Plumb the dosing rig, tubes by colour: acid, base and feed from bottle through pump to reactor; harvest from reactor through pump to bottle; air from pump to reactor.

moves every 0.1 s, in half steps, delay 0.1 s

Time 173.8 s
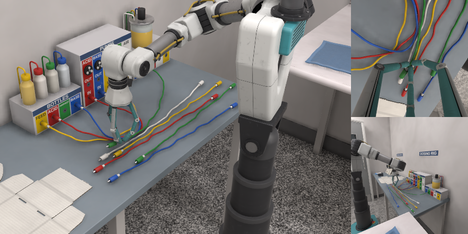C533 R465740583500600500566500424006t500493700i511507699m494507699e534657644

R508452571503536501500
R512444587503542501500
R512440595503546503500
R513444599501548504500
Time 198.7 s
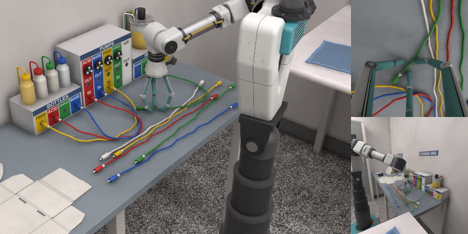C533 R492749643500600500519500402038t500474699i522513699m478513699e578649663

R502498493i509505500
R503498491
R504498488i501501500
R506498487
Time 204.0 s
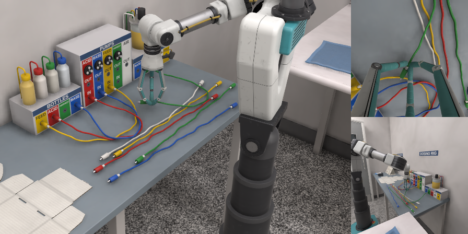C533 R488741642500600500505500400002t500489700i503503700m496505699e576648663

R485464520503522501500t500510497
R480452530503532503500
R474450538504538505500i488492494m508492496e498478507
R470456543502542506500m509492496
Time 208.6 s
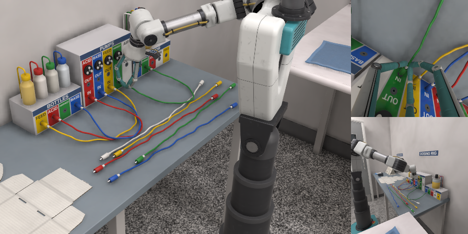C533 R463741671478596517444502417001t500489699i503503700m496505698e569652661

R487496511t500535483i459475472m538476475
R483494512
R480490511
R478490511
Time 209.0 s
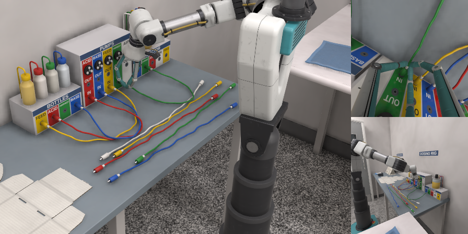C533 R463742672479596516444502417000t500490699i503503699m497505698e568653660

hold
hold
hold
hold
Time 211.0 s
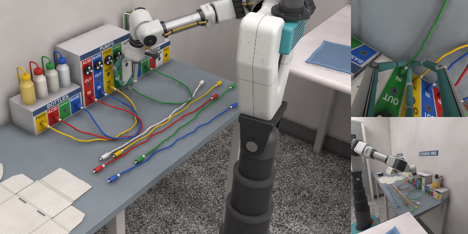C533 R463742671478596517444502417023t500481699i515508699m485509699e569652661

R517466494497508499500t500499500i501501500
R533456491494516500500
R552458491489526499500
R567470493487536500500
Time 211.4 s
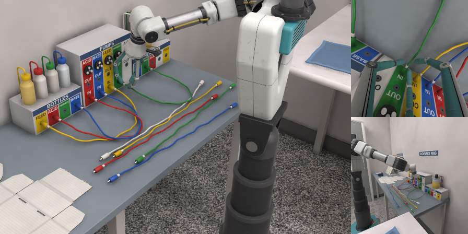C533 R467736671479597516438500421029t500479700i518511700m482510700e573649662

R577484496485544499500
R581496497485548499500
R583502496484550497500
R583504496486550496500
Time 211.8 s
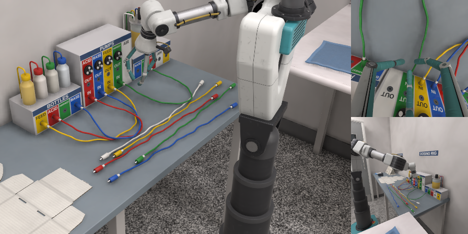C533 R478734670483598513422494437028t500479700i518511700m482510700e583647664

R583504496486548496500
R581504497486548496500
R581504497488548496500
R581506497488550496500
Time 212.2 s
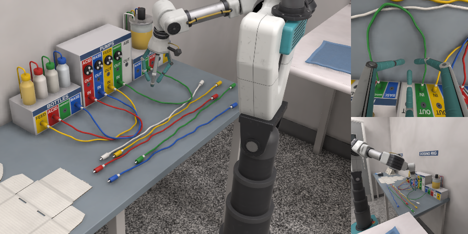C533 R492736670487599509408492462028t500479700i518511700m482510700e592644665

R583506496488550496500
R582504499490550495500
R583504496489548493500
R581504497489548493500
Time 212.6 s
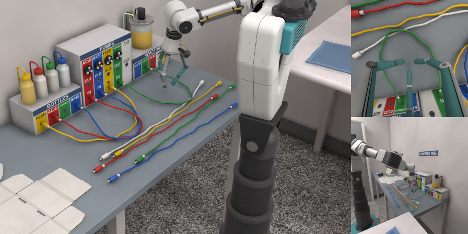C533 R506737670492600506401493490028t500479700i518511700m482510700e601640664

R581506497491548492500
R579506497491550492500
R572504495494544494500
R558502496494536494500
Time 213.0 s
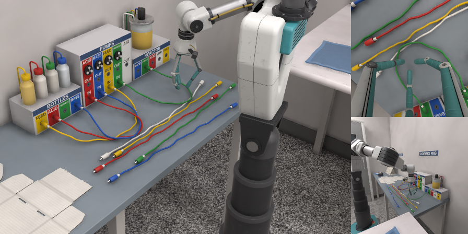C533 R519738669497600502402497518028t500479700i518511700m482510700e609635664

R539500498496524495500
hold
R508498498
hold
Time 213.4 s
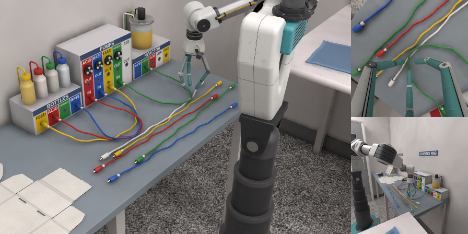C533 R526739669500600500405500531028t500479700i518511700m482510700e612633663

hold
R507504516
R515510539
R527520569501498502500
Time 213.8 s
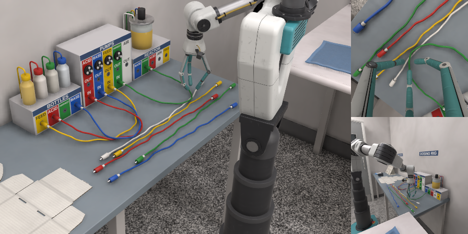C533 R527740671500600500405500531028t500479700i518511700m482510700e612633663

R535528587501496502500
R534536584
R526538565502498499500
R516534537
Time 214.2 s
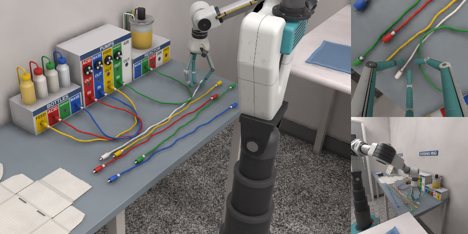C533 R532745685499600500405500530028t500479700i518511700m482510700e613633663

R507526516t500503500i498498500m503498500
R504516505t500505500i496497500m505497500
R502508499t500505500i496497500
Rt500505500i495498500m505497500
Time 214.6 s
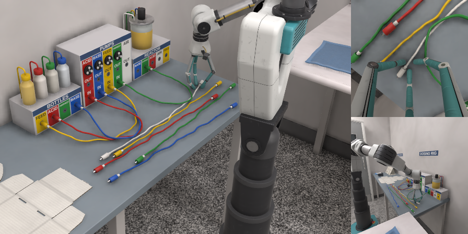C533 R533749688500600501404500530019t500484699i514508699m486508700e612634663

Rt500505500i495498500m505497500
Rt500505500
Rt500505500i496498500m504497500
R501504496t500505500i496497500m504497500
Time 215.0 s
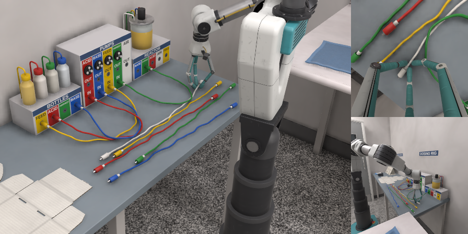C533 R533749688500600501404500530010t500488700i510506700m491506700e612634663

R501502496t500506500i496497500m500499500
R501488496t500501500i495497500
R501472496i495496499
R501456496t500500499i494496499
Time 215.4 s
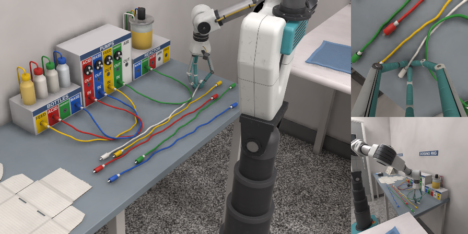C533 R533747687500600500404500530009t500488701i508505701m491506700e612634663

R501448496i493496499
R501460496
Ri493496499
Ri496497498m501499499
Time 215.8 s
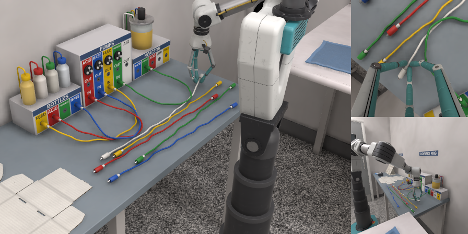C533 R533741687500600500404500530007t500487700i505504701m491505700e614631663

Rt500507498i492495496m506496498
Rt500509497i490493495m508495497
Rt500507498i492494496m506496498
R503496503
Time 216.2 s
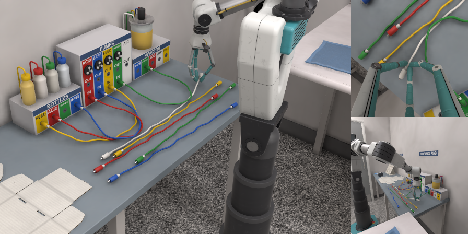C533 R533741687500600500404500530003t500488700i504503700m494505699e614631663

R507494515
R515490533
R524484555
R534480579
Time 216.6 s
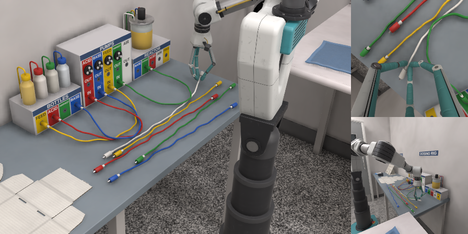C533 R535740694500600500405500530003t500488700i504503700m494505699e614630663

R543476600
R550474614500498500500
R552472620500496500500
R551474624502492499500e475506508
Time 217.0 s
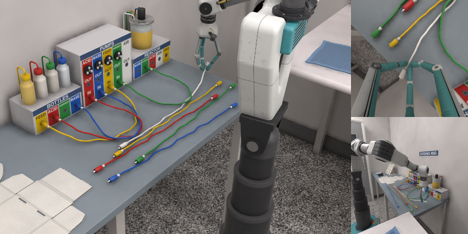C533 R543736712500600500404500528003t500488700i504503700m494505699e614629663

R551476624502486499500
R547478624502478499500
R543480619502472499500
R533484601502468499500
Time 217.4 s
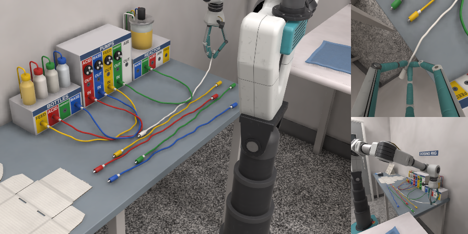C533 R550733733500600500401500516003t500488700i504503700m494505699e609631664

R517486579502464499500t500507498i492494496m504496498
R498488547502460499500
R480488515502456499500
R465490490502454499500
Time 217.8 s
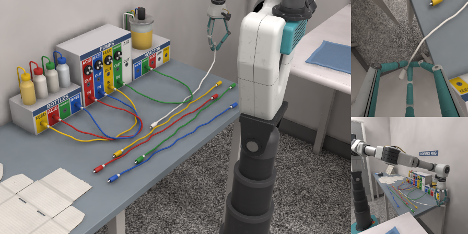C533 R551732742500600500400500497003t500488700i504503700m494505699e600635666

R456490476502452499500
R450492468502452499500
R446492465502452499500
R440492459501452502500
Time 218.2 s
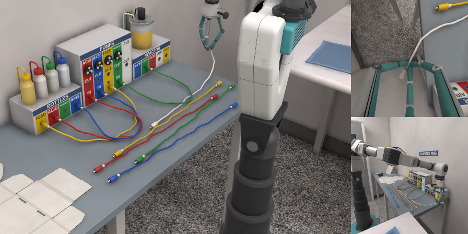C533 R542731737500600501406500467003t500488700i504503700m495505699e599636666

R436492452501452504500
R429494445503452503500t500506498
R423498437506454504500
R414506431506454506500e487506500
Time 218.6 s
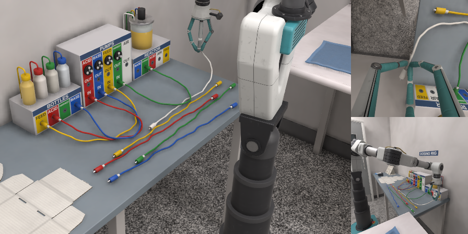C533 R531731730498600502416499445003t500488700i504503700m495505699e598636666

R412518430506454506500
R414530436506456506500
R419544445506460506500
R428550460506468504500
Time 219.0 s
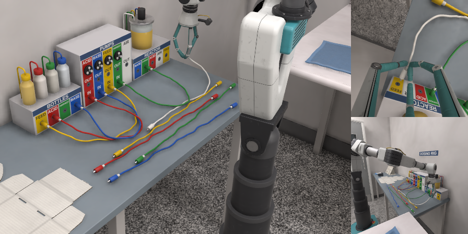C533 R515737719494600505435499424003t500488700i503503700m495505698e595638666

R442548477504478505500
R455538492503486503500
R471526501
R484514503
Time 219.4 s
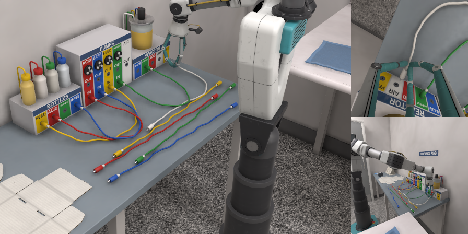C533 R508743718492600505441499419003t500488700i503503700m495505698e588644665

R494504502
hold
hold
hold
R495496504500506500500
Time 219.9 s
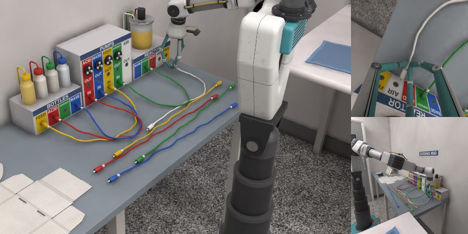C533 R507744719492599506441500419003t500488700i503503700m495505698e587644665

R489496510500512500500
R483494514
R482494514
R481494513
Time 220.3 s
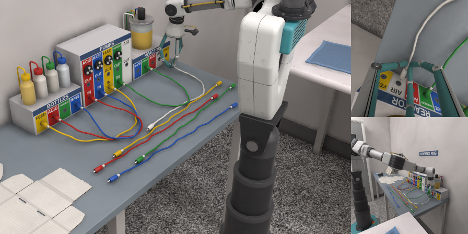C533 R504744721492599506437499422003t500488700i503503700m495505698e583645664

R482496510
R487494506503500501500
R490492501505498503500
R494488500508494506500t500508497i491494496m504495498
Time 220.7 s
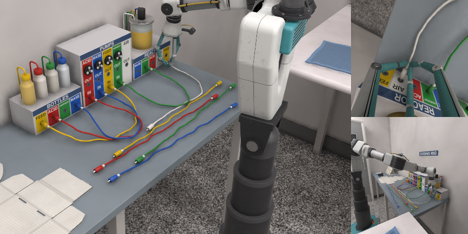C533 R503744722492599507437500422003t500488700i504503700m495505698e581646664

R495486497511490509500t500509497i490493495m505494497
R496484495513486515500t500510497i488492495m507494497
R498482492514484517500t500511496i487492494m508493496
R496484493511488513500t500512496i485491493m510492496
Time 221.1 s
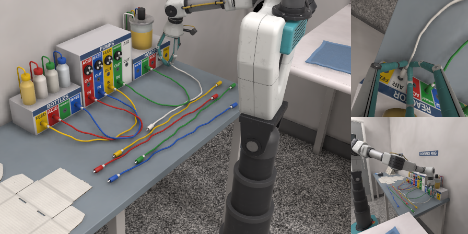C533 R502743722486598512442501418002t500488700i503503700m495505698e587645665

Rt500513496
Ri485491493
R494492500m511492495
hold
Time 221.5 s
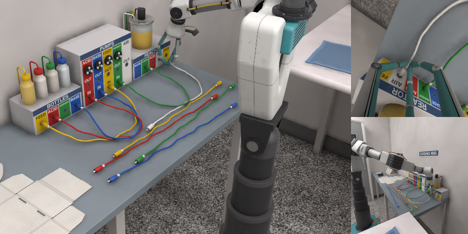C533 R502742722483598513444502417002t500489700i503503700m495504698e590644665

hold
R490492503t500521491i475485486m521487489
R487492506t500532485i463478476m533479480
R482492510t500535484i459476473m536477477
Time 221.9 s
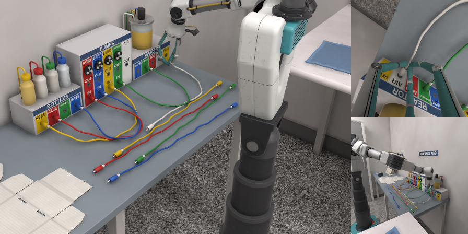C533 R502742722483598513444502417001t500489699i503503699m497504698e589644665

R478490511t500534484i459475473
R476488510
R473488509
hold
